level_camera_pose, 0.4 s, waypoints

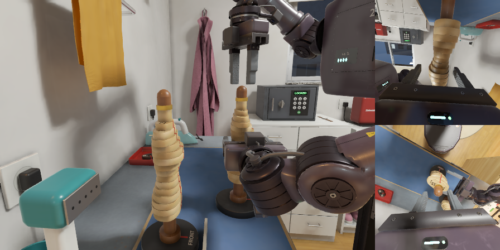R 132 2 514, 0 100 0, 41 0 -91, 50. L 136 149 482, 10 0 99, -99 0 10, 82. Base. Camera 350, 0 21 98, 100 2 0
R533501379500600500541500409050 L534537370510500599401500510082 B500500500

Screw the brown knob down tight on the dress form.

R536489387501600500541500409050 L535537353511500599401500511082
